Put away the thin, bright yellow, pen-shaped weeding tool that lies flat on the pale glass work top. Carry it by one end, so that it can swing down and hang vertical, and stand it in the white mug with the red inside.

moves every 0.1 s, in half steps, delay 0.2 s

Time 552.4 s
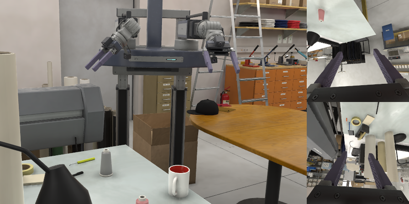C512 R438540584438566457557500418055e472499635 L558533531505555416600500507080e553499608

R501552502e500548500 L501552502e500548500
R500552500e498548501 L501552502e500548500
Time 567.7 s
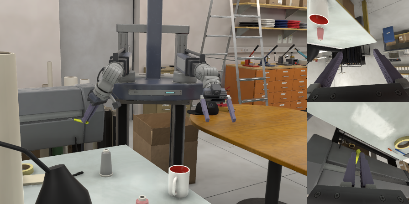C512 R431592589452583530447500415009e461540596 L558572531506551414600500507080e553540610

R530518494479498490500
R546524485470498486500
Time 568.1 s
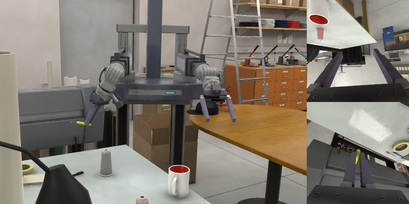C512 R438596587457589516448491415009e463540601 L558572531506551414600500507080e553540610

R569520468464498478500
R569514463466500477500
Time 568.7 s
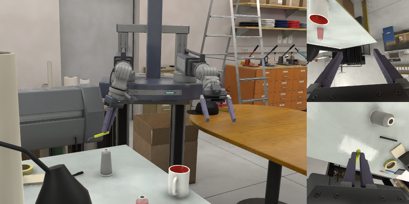C512 R457600576476596487444475421009e470540610 L558572531506551414600500507080e553540610

R578490441470506472500
R578486438472506471500
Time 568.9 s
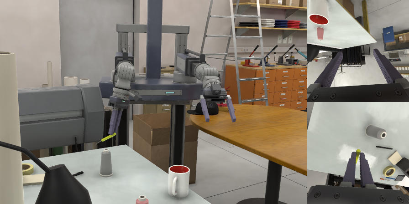C512 R465600571485596477441472425009e472540610 L558572531506551414600500507080e553540610

R581482434474508471500
R582476432473508469500
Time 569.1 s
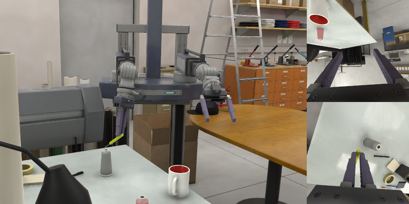C512 R472599565493594468436471429009e474540610 L558572531506551414600500507080e553540610

R580472428475508468500
R579468426476508470500
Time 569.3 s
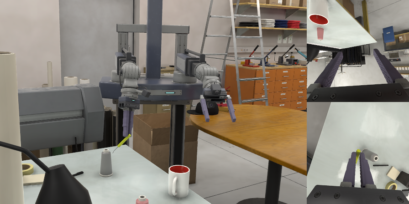C512 R480597558501591459431471434009e476540608 L558572531506551414600500507080e553540610

R581466421478510469500
R581462421479510468500
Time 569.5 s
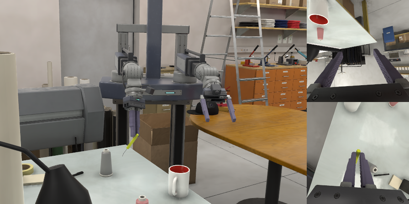C512 R488594550509587452426473438009e478540605 L558572531506551414600500507080e553540610

R579458417478510466500
R578454416478510466500
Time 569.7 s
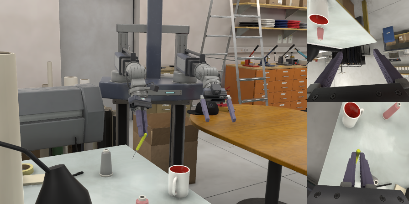C512 R498590540518580443420478444009e481540601 L558572531506551414600500507080e553540610

R577452414481510467500
R575452413483510466500
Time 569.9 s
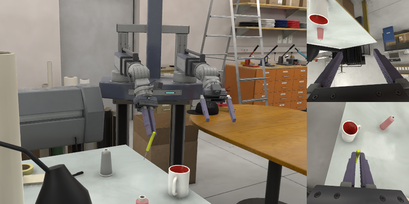C512 R504587533523575438417482447009e484540597 L558572531506551414600500507080e553540610

R569452416484510468500
R565454420485510470500
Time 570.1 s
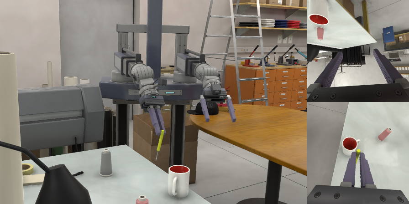C512 R513582522530567432413490452009e487540591 L558572531506551414600500507080e553540610

R550462439488508477500
R532474461493504486500
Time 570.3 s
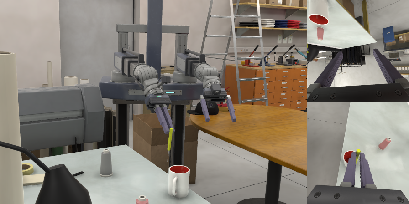C512 R518579516533562429411495454009e491540585 L558572531506551414600500507080e553540610

R514486484496502493500
hold
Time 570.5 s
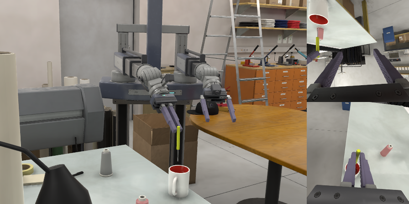C512 R521576512535558426410499456009e493540582 L558572531506551414600500507080e553540610

R498496501
hold
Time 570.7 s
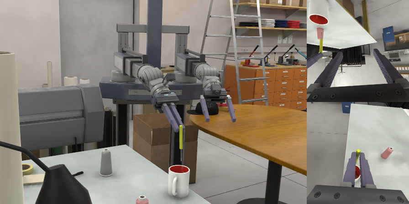C512 R522576511536557426410500456009e493540582 L558572531506551414600500507080e553540610

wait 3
R500506500e500508500 L498506501e500508500
R501522502e500524500 L498520501e500524500
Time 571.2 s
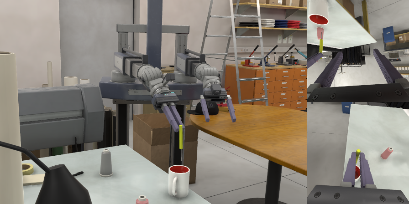C512 R522576511536557426410500456009e493540582 L558572531506551414600500507080e553540610

R501540502e502538499 L500540500e500538500
R501554502e501548497 L501554502e501548497
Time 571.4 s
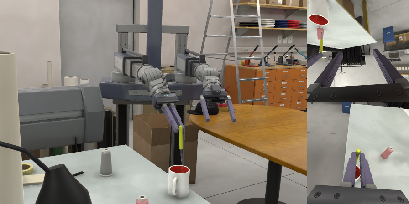C512 R522577511536557426410500456009e493542581 L558574531506551414600500507080e553542610

R500558500e502550495 L501560502e500550496
R500558500e500548496 L498556501e501548497
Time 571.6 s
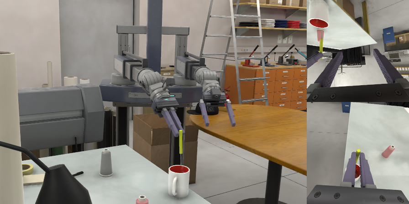C512 R522583511536557426410500456009e493546581 L558579531506552415600500507080e553546610

R498554501e501548497 L500554500e501548497
R499552503e500548500 L498552501e500548500
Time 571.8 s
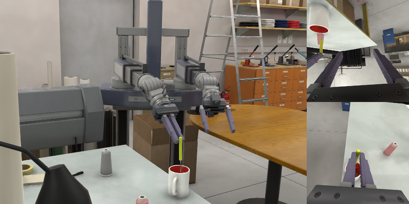C512 R522588511535558427410500456009e494551581 L558585531506553415600500507080e553551609

R499546503e499548503 L501546502e501548502
R500534500e497542504 L499532503e500542504
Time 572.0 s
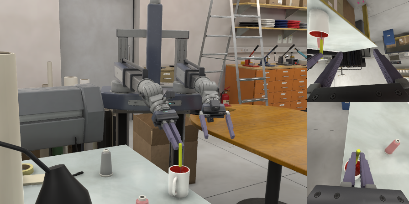C512 R522593511535558427410500456009e493557581 L558590531505553415600500507080e553557609

R500516500 L501516502
hold
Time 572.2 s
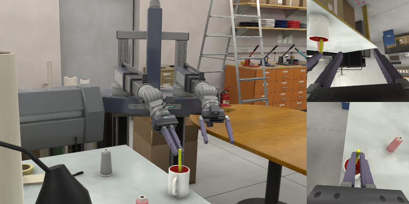C512 R522597511536557426410500456009e493561581 L558594531506552415600500507080e553561610

hold
hold
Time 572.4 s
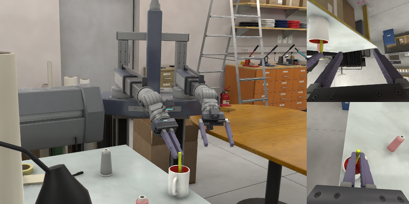C512 R522598511536557426410500456009e493562581 L558594531506551414600500507080e553562610

hold
R504514494508500503500
R507528487515500508500
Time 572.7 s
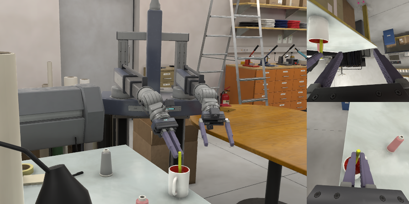C512 R522598511536557426410500456009e493562581 L558594531506552414600500507080e553562610

R511538481521500510500
R507536483519500511500
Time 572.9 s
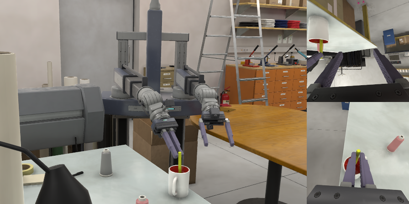C512 R522599510535560428410500456009e495562578 L558594531506551414600500507080e553562610

R504522489513500507500
R501508497
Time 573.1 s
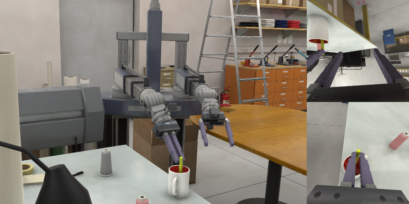C512 R523603508533566432410500456009e497562574 L558594531506552414600500507080e553562610

hold
hold
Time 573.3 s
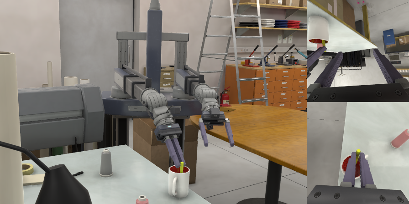C512 R523605507531569435410500457009e497562572 L558594531506552414600500507080e553562610

hold
R500500500500500500531
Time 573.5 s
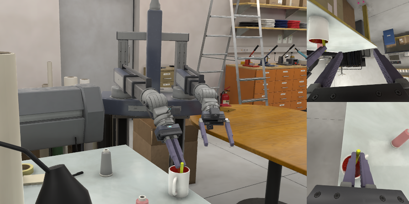C512 R523605507531569435410500457009e497562572 L558594531506551414600500507080e553562610

hold
hold
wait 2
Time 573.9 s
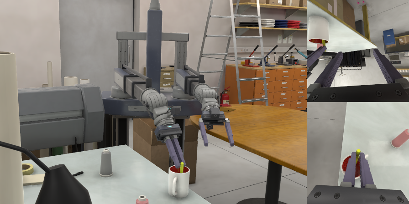C512 R523605507531569435410500457009e497562572 L558594531506551414600500507080e553562610

R501500502500500500500
hold
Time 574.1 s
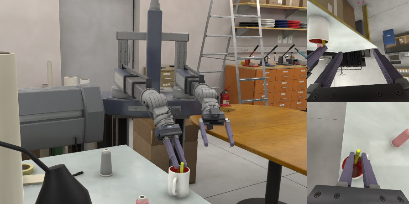C512 R523605507531569435410500457027e497562572 L558594531506552414600500507080e553562610

hold
R497494504497500499500
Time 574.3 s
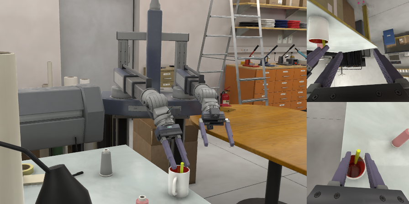C512 R524606507531569435410500457040e498562572 L558594531506552414600500507080e553562610

R495490512496500497500
R487480527490498494500
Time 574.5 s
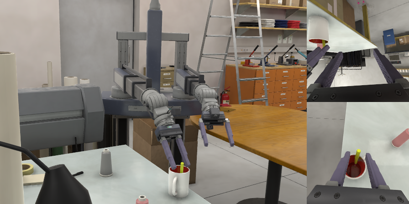C512 R523605507531569435410500457040e497562572 L558594531506552414600500507080e553562610

R480468544484498490500
R472458555479500490500
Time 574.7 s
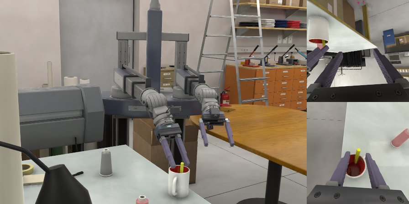C512 R522603510533566432410500456040e496562575 L558594531506552414600500507080e553562610

R470456560478500488500
R473462549482500491500 L498498501
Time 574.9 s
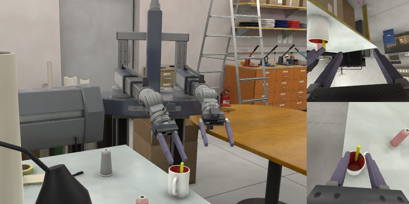C512 R520600515535561429410500456040e492562583 L558594531506552414600500507080e553562610

R480472535486502494500
R489482519
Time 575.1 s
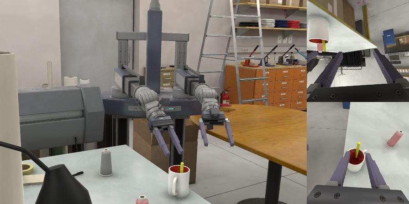C512 R517597520537555425410500456040e488562591 L558594531506551414600500507080e553562610

hold
hold
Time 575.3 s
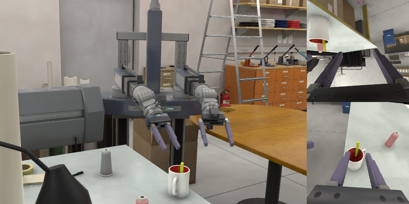C512 R516595522537552423410500457040e487562595 L558594531506552414600500507080e553562610

hold
hold
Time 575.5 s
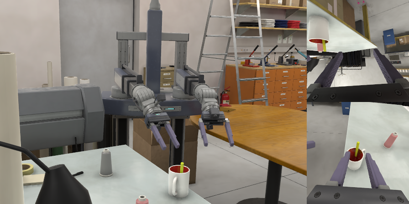C512 R516595522537552423410500457040e487562595 L558594531506552414600500507080e553562610

hold
hold
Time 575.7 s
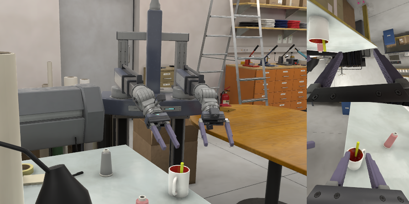C512 R516595522537552423410500457040e487562595 L558594531506552414600500507080e553562610

hold
hold
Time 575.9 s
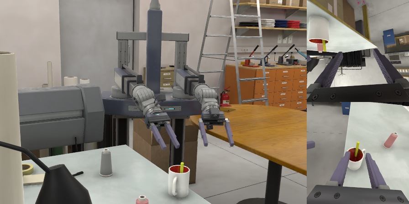C512 R516595522537552423410500457040e487562595 L558594531506552414600500507080e553562610

hold
hold
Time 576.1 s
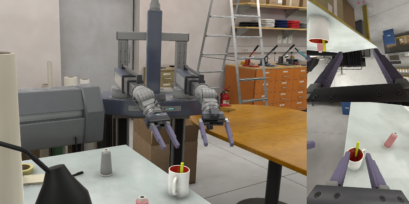C512 R516595522537552423410500457040e487562595 L558594531506552414600500507080e553562610

done
